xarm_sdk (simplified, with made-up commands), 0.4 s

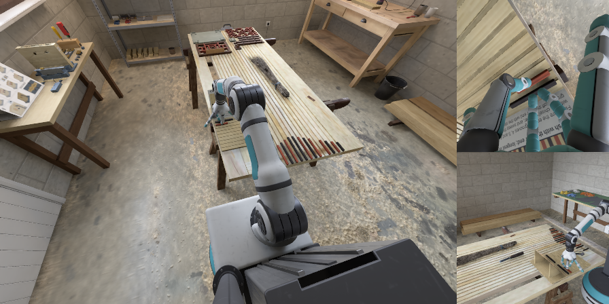R 750 21 802, 0 1 -100, 100 0 0, 20, tips 0 -18 146, 113 -37 129, 10 14 146, -11 15 146, -113 -37 129. Base. Head -15 56. Camera 12 169 1538, 54 -14 -83, -26 -97 0
arm.set_servo_cartesian([750.0, 20.8, 801.8, -179.8, -0.3, 90.1])
arm.set_gripper_position(106)
arm.move_thumb(0.0, -18.3, 146.3)
arm.move_index(112.7, -36.6, 129.3)
arm.move_middle(10.1, 13.7, 146.0)
arm.move_ring(-10.8, 14.7, 146.3)
arm.move_little(-112.8, -36.7, 129.1)
base.move(0.0, 0.0, 0.0)
head.move(-14.9, 56.0)

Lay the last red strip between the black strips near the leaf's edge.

arm.set_servo_cartesian([749.6, 19.8, 795.4, -179.8, -0.3, 89.6])
arm.set_gripper_position(107)
arm.move_thumb(0.0, -18.4, 146.3)
arm.move_index(113.0, -36.7, 129.1)
arm.move_middle(10.3, 14.0, 146.1)
arm.move_ring(-10.9, 14.7, 146.2)
arm.move_little(-112.9, -37.1, 129.1)
base.move(0.2, 0.1, 0.0)
head.move(-14.7, 56.0)
